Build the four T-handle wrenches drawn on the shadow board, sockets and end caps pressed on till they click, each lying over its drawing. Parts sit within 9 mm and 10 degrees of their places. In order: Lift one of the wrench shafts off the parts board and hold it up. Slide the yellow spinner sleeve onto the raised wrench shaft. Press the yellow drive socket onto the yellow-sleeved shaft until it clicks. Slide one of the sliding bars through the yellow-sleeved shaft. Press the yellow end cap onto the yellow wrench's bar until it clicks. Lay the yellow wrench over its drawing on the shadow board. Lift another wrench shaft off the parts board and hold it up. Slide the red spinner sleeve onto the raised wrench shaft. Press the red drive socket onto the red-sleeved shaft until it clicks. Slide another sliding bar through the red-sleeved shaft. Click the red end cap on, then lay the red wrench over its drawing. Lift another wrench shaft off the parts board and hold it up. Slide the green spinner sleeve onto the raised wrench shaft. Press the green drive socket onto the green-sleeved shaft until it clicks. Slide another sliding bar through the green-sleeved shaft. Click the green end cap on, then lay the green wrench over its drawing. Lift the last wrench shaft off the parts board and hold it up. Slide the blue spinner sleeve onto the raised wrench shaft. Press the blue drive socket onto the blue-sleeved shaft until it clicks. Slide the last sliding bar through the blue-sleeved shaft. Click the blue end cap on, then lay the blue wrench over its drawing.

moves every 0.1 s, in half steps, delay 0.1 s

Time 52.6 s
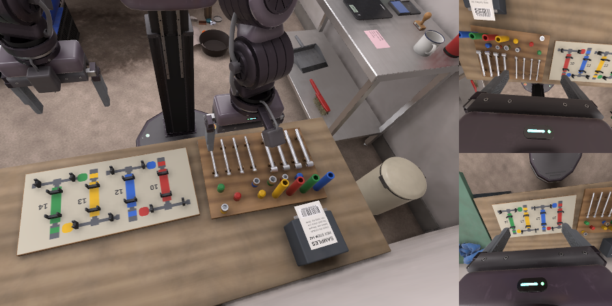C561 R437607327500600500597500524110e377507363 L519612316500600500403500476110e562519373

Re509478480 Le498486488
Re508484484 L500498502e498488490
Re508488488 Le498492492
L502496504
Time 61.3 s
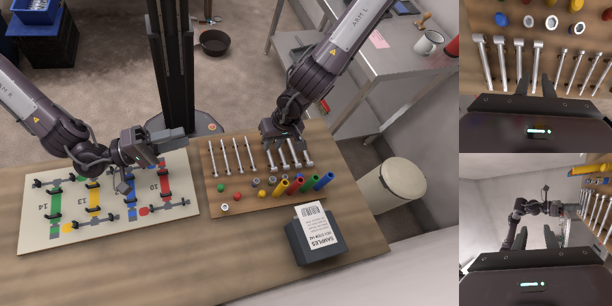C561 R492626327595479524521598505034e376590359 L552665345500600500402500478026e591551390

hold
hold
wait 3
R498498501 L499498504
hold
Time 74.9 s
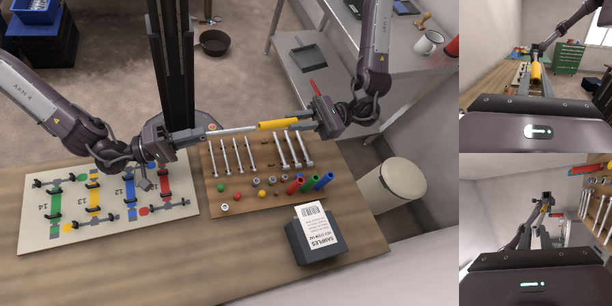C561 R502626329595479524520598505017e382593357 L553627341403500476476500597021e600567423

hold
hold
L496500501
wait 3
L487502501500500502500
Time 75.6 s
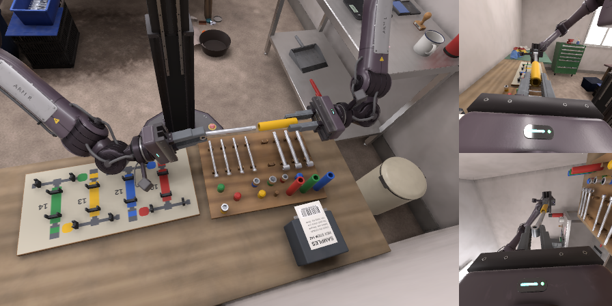C561 R502626329595479524520598505017e382593357 L552627341403501476476500597021e600568423

L477504501499498504500
L470502497
L466500494
L451498490
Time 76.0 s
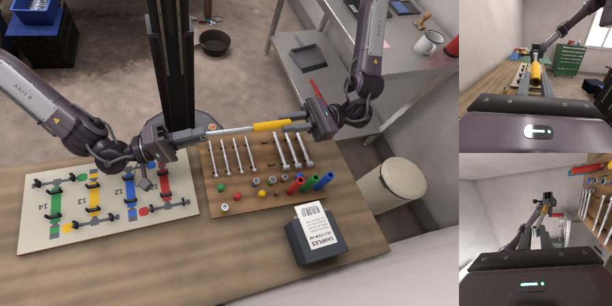C561 R502626329595479524520598505017e382593357 L548628340403499475475500597021e599570423

L433496486
L424496483
L424496483e493512478
L432498485
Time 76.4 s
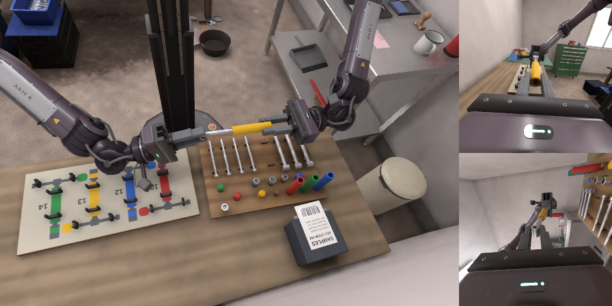C561 R502626329595479524521598505017e382593357 L534628337403499476476500597021e598572421

L445496489
L460498494
L474498496
R500498502500502500500 L488498499
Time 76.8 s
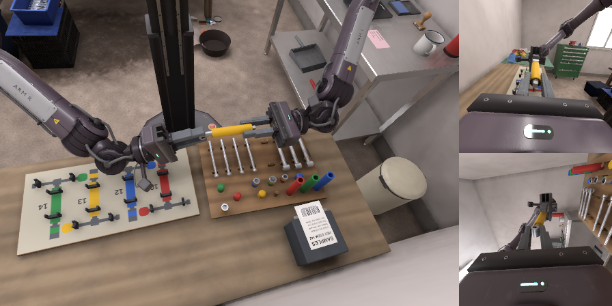C561 R502626329595479524521598505017e382593357 L524628334403499476476500597021e597574418

L496498501
hold
hold
L498500501500500500512
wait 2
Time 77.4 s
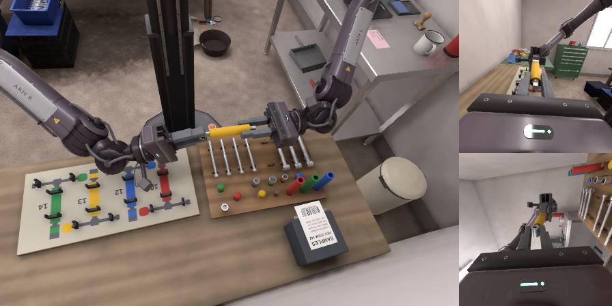C561 R502626329595479524521598505017e382593357 L522628334403498476476500597021e596575417

hold
hold
hold
L511498505
L533498510
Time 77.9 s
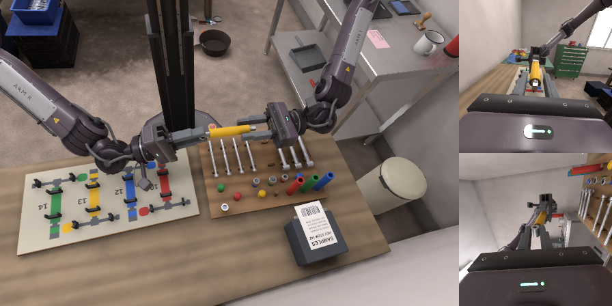C561 R502626329595479523520598505017e382593357 L522628334403498476476500597033e596575417

L551504510501500494500
L561512505504500484500
L556524491507500473500
L542536473510500457500
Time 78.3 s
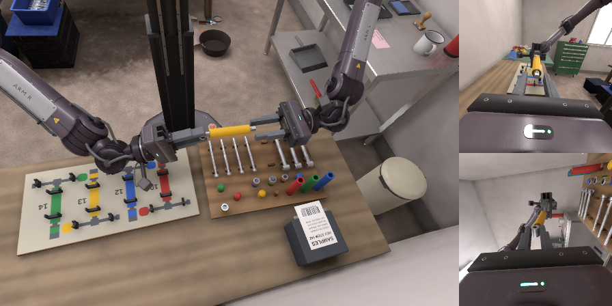C561 R502626329595479523520598505017e382593357 L532629335403504476476499597033e598571419

L534546461513500446500
L535548457514502442500
L533548457515502440500
L525546457515500438500
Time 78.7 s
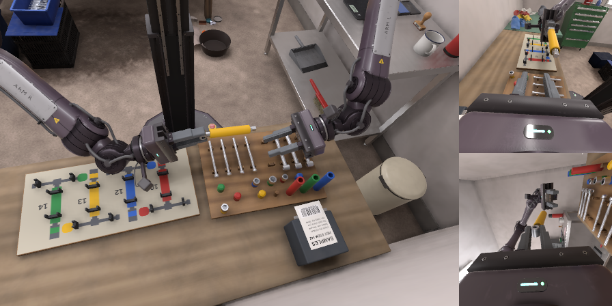C561 R502626329595479523520598505017e382593357 L542639327411541478476499597033e599563410

L511544455515500438500
L491538453513500439500e464470411
L473532452512500441500e451476406
L458528451513500446500e432486399
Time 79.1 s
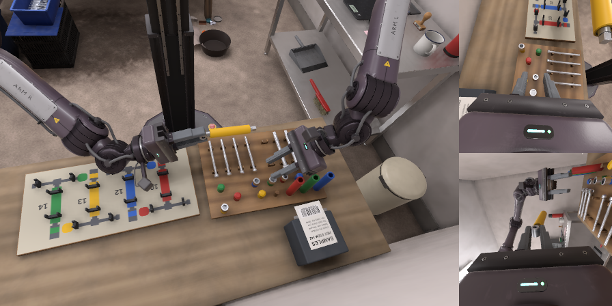C561 R502626329595479523520598505017e382593357 L545648318435575484476499597033e594556395

L452526451513500446500
L452524451513500446500
L449522455512500451500
L444524462510500457500
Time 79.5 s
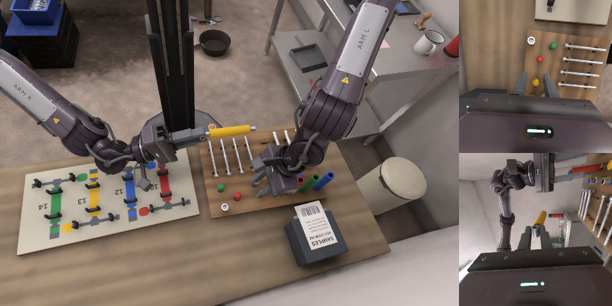C561 R502626329595479523520598505017e382593357 L536655305477597495476500597033e576553372

L439524471506500468500
L434524484502500484500
L446520495
L463514499
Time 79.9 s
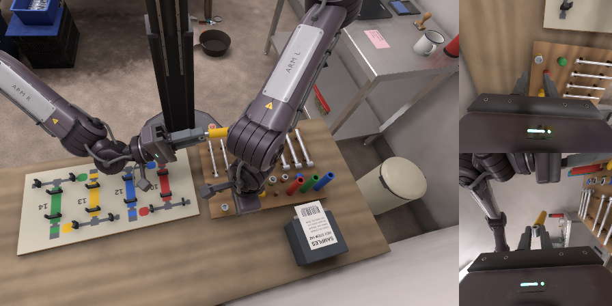C561 R501626329595479523521598505017e382593357 L523661298500600500476500597033e550557359

L481508502
hold
L499500504
hold
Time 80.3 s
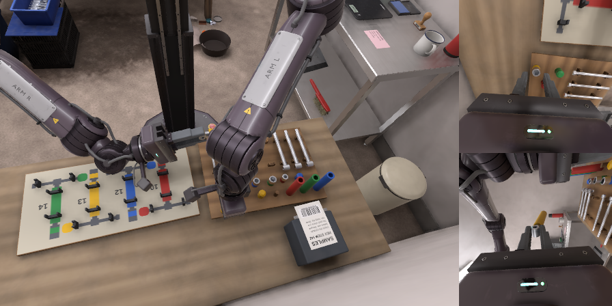C561 R502626329595479523520598505017e382593357 L517663297500600500476500597033e545559358

hold
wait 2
L505498505
L507498506
hold
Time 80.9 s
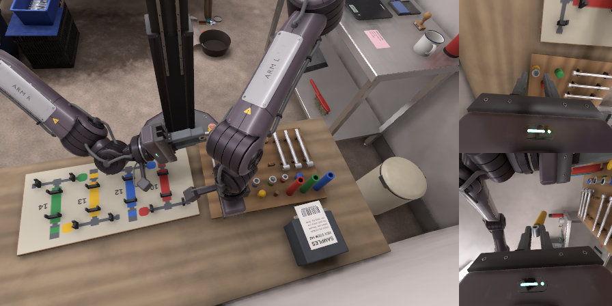C561 R502626329595479523520598505017e382593357 L517663297500600500476500597033e545559358

hold
L501498504500502500500
L501500504500512500500
L501502504500526500500
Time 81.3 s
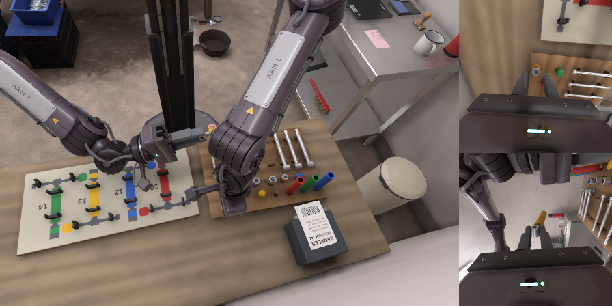C561 R502626329595479523520598505017e382593357 L518663298500600500476500597033e545559358

L501504504500536500500
L501506504500540500500
L501506504500536500500
L501508504500530500500e483498496
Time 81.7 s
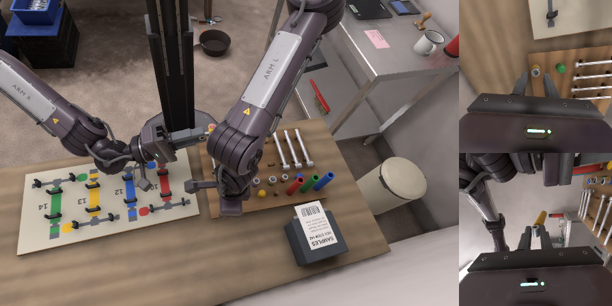C561 R502626329595479523520598505017e382593357 L518664298500600500497500600033e544558358

L499518504500520500500
L499526504500510500500
L503524505
L501516502500500502467
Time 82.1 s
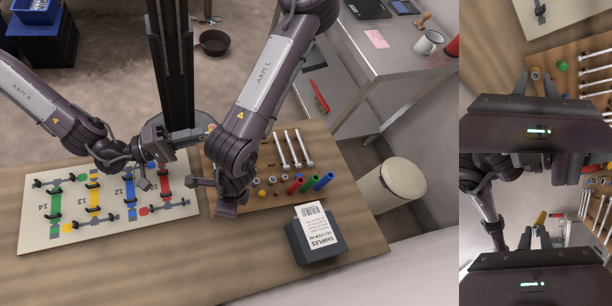C561 R502626329595479523520598505017e382593357 L518669298501600501517499598033e541559357

L501510504
L503504505
hold
L501500504
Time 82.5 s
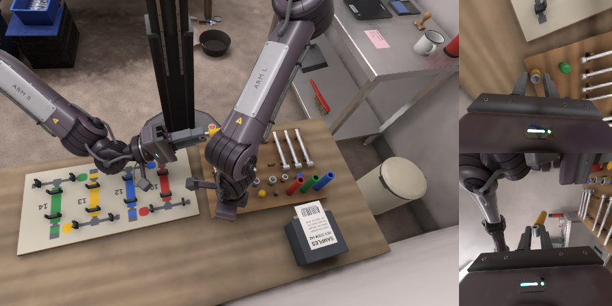C561 R502626329595479523520598505017e382593357 L518672298500600500517500598027e540561357

hold
hold
hold
hold
L503476505
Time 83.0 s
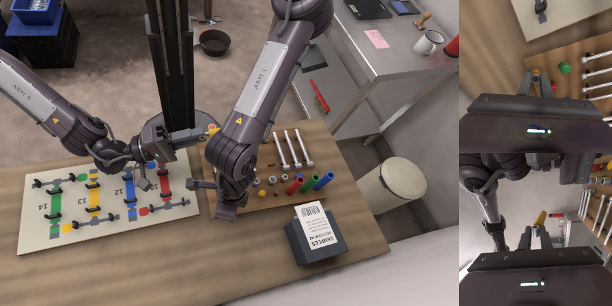C561 R502626329595479523520598505017e382593357 L518672298500600500517500598018e540562357

L504456509499500504500
L514452520500496518500
L523458534500494533500
L531458543499490545500
